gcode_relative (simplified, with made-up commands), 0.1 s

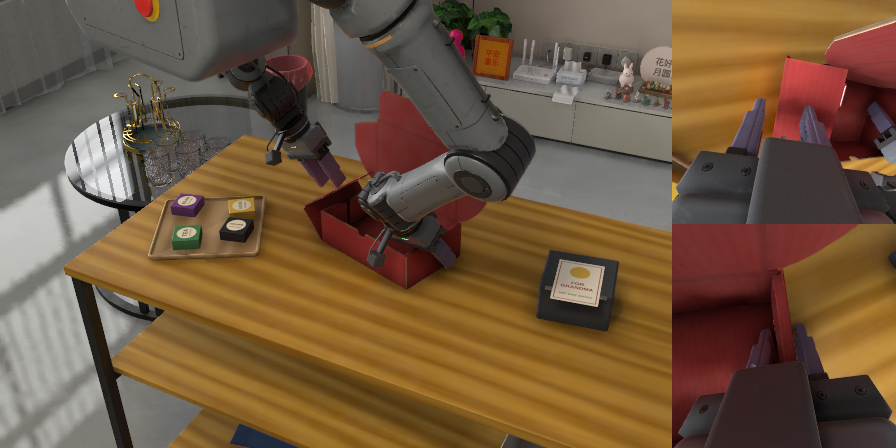R 400 -135 26, 55 -20 -81, -5 -98 21, 27. L 401 153 90, 33 -35 -87, -5 -93 36, 44. Base. Camera -628 -902 933, 59 60 -54, 69 -72 -4

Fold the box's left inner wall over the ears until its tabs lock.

T1 G91 G1 X0.0 Y0.0 Z0.0 A0.0 B0.0 C0.0 S26.8
T2 G91 G1 X-0.8 Y-14.0 Z0.7 A1.6 B-1.5 C0.3 S43.9
